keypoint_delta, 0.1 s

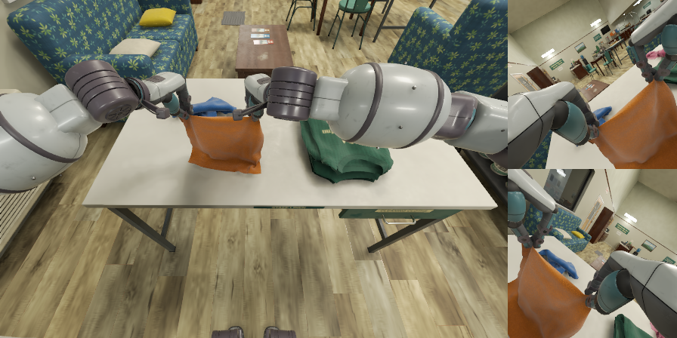R 1 399 486, -8 95 29, -23 -30 92, 0, tips 21 46 154, 32 63 155, 6 63 154. L -204 396 490, 9 95 30, -25 31 -92, 0, tips 21 -47 154, 29 -62 155, 6 -61 154. Base. Head 0 55. Camera 1423, 0 82 57, 100 0 0

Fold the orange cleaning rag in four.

R500519523501501495499498503t502520493i498486494m501495497 L500518523499501499499501499t502482494i500513495m500503498 B500500500 E500499
